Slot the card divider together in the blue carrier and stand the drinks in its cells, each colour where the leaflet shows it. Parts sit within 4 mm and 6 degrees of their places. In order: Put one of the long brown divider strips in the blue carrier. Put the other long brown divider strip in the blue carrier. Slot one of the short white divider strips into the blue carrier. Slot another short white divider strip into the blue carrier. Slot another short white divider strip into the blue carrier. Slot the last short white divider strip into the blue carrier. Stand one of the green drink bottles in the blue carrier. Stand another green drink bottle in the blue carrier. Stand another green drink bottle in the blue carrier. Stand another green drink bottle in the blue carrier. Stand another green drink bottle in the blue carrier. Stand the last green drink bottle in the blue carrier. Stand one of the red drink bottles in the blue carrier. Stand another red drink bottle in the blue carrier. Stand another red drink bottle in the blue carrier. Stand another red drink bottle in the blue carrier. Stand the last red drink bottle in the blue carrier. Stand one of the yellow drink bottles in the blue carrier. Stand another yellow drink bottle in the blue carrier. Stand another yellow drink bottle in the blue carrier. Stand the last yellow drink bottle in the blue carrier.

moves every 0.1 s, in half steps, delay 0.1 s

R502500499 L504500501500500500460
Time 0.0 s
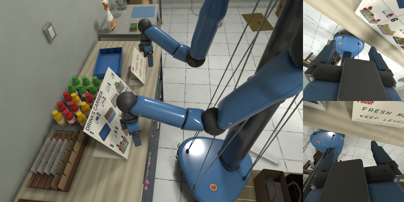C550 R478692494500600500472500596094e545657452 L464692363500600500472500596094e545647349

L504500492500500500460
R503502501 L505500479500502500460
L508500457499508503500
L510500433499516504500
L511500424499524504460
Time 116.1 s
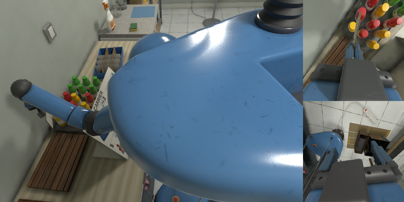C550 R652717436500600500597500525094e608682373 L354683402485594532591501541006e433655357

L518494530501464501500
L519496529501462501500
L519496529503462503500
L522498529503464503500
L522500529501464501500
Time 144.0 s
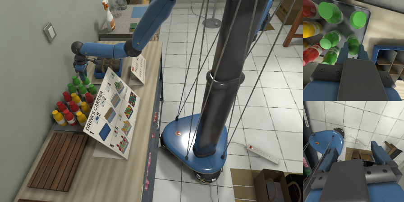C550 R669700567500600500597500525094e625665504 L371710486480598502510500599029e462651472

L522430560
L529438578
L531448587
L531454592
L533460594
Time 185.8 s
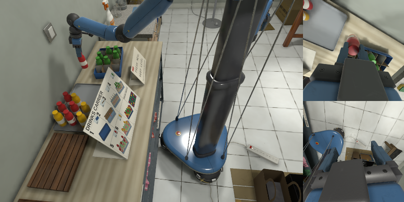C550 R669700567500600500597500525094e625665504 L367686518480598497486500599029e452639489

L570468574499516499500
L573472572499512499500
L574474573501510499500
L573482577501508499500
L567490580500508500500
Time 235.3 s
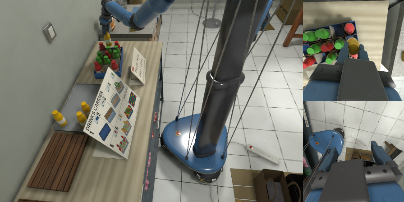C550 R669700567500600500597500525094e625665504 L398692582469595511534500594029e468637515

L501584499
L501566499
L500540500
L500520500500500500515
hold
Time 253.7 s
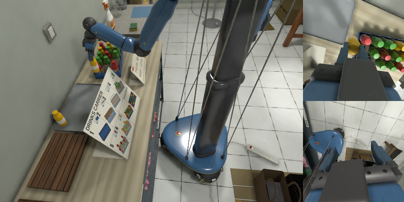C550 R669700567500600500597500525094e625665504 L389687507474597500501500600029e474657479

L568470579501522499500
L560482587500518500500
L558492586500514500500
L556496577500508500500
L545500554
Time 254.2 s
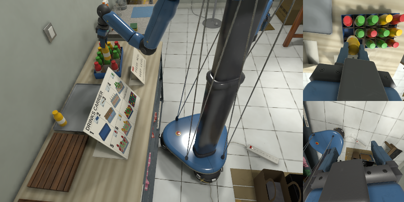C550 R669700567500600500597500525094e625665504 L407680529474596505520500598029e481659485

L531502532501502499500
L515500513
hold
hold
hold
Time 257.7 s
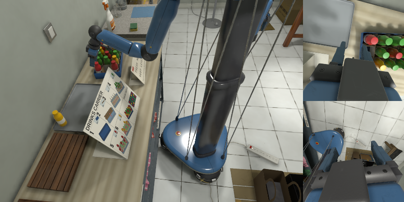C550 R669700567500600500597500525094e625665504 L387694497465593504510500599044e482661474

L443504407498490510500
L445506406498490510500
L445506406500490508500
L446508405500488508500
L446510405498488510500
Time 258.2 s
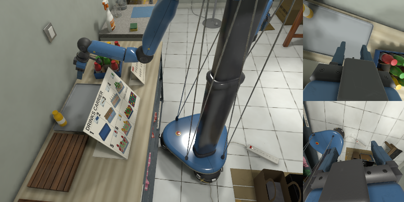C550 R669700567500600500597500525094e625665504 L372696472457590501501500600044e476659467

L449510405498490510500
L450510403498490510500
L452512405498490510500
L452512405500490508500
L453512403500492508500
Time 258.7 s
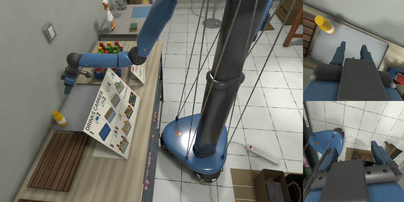C550 R669700567500600500597500525094e625665504 L358699445449586495491500600044e467655459

L453512403498494507500
L456514409499496504500
L460512416500496503500
L471510439
L482504462
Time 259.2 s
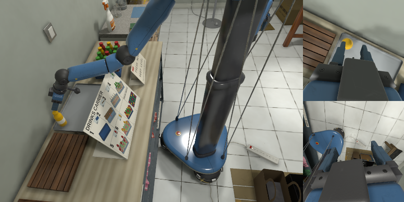C550 R669700567500600500597500525094e625665504 L346703420446584493486500599044e455644448

L493502484
hold
L500500503
hold
hold
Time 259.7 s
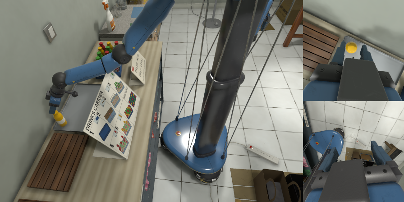C550 R669700567500600500597500525094e625665504 L344704417446584493486500599044e451640445

L499510499
L500522497
L500530497
L500530500499500501494
L500526500
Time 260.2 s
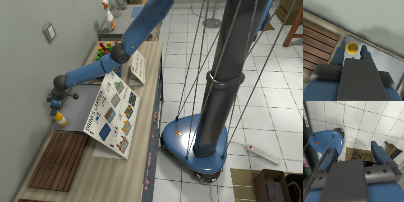C550 R669700567500600500597500525094e625665504 L344709416446584492486500599044e450639445

L500518500500500500500
L500508500500500500494
hold
L500500500500500500494
hold
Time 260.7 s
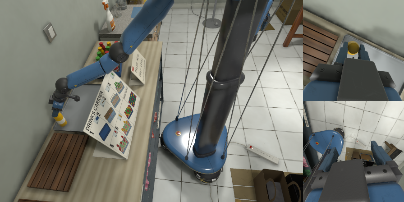C550 R669700567500600500597500525094e625665504 L344712416446584492486500599029e448637444

L500498500500500500494
hold
L500496500
L500484500
L501466501
L508446517
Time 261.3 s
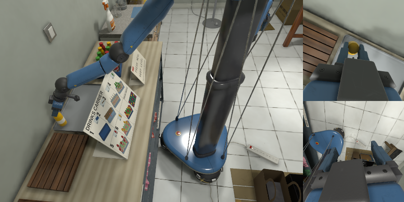C550 R669700567500600500597500525094e625665504 L344711416446584492486500599029e449638444

L519434537
L530436557500502500500
L540446575500504500500
L546456584500506500500
L546462587500506500500
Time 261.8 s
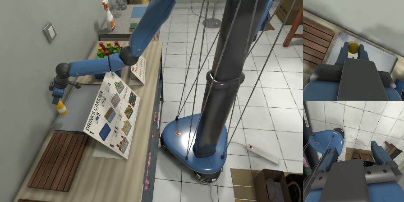C550 R669700567500600500597500525094e625665504 L350696428446584493487500599029e460649452

L546466590500508500500
L546472590500508500500
L547474591501508501500
L548476593501508501500
L550478591500508500500
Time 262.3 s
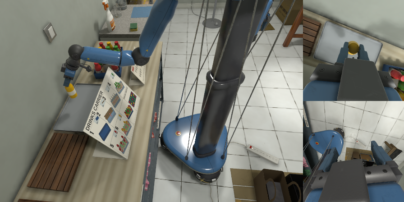C550 R669700567500600500597500525094e625665504 L363687452445584496494500600029e473657461

L548480593500508500500
L548482593500508500500
L548484593501508499500
L548486593501508499500
L548488593500508500500
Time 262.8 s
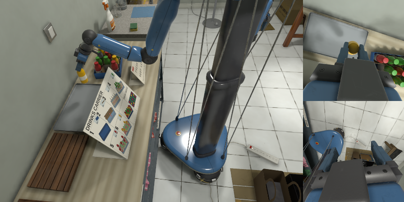C550 R669700567500600500597500525094e625665504 L377681477445584500501500600029e483661468

L548490593500508500500
L548490593500508500500
L550492594500506500500
L550494591500506500500
L547500585
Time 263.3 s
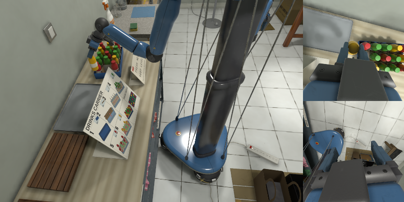C550 R669700567500600500597500525094e625665504 L390679503445584504507501600029e489663474

L541502577
L530504557501502499500
L518504536
L507502516
hold
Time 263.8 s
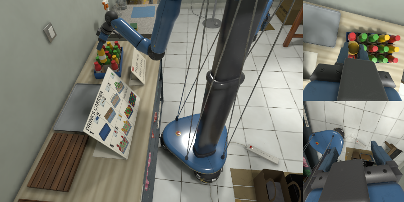C550 R669700567500600500597500525094e625665504 L400680521446584505510500600029e492663478

hold
L501498499
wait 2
L501498499
L501498499
hold
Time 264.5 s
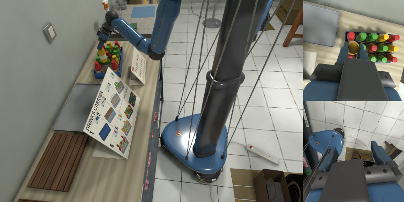C550 R669700567500600500597500525094e625665504 L400680522446584505510500600029e492663478

hold
L500510500
L501528501
L503554500
L500576500501500501500
L500590500
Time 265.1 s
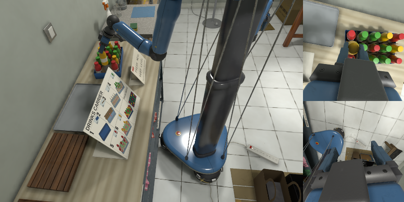C550 R669700567500600500597500525094e625665504 L400688522446584505510500600029e494664476

L501594499
L501584499
L501566499
L500542500
L500522500500500500515
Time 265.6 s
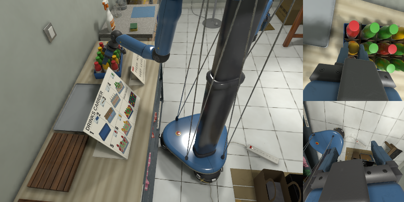C550 R669700567500600500597500525094e625665504 L400711522445584506510500599029e498665474

L501508499
hold
hold
hold
hold
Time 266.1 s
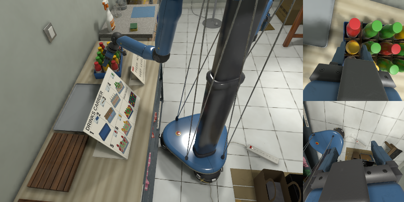C550 R669700567500600500597500525094e625665504 L400713522445584506510500599044e498665473

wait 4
L499498501
hold
hold
hold
L500476500
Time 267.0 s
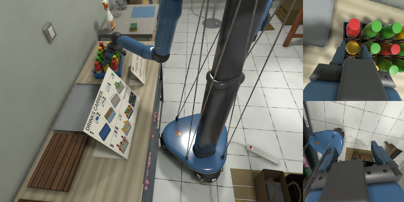C550 R669700567500600500597500525094e625665504 L400712522445584506510500599044e498665474

L501450499500500500540
L516430496500500500540
L531418492500500500540
L550416488500500500540
L562420484499500499536
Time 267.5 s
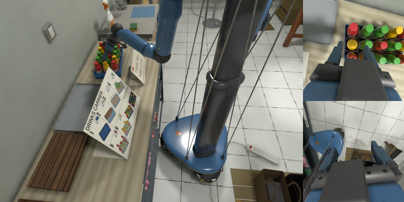C550 R669700567500600500597500525094e625665504 L405696521445583506510500599065e500665473

L571426481
L574430481
L574438481
L567444482
L550460488
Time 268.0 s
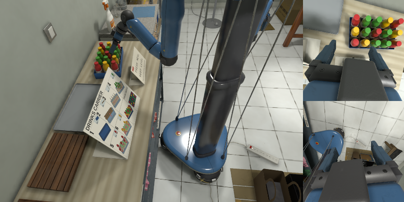C550 R669700567500600500597500525094e625665504 L424676516445584506510500599094e508666467

L531476492
L514490495
hold
hold
hold
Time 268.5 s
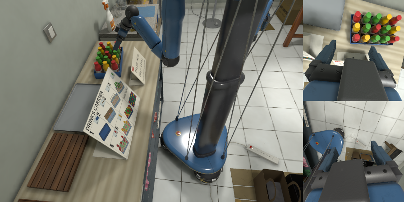C550 R669700567500600500597500525094e625665504 L430672514446584505510500599094e511666465

hold
hold
hold
hold
hold
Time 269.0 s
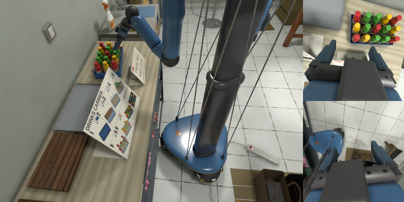C550 R669700567500600500597500525094e625665504 L430672514446584505510500599094e511666465

hold
hold
hold
hold
hold
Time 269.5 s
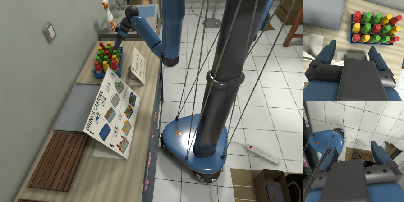C550 R669700567500600500597500525094e625665504 L430672514446584505510500599094e511666465

done
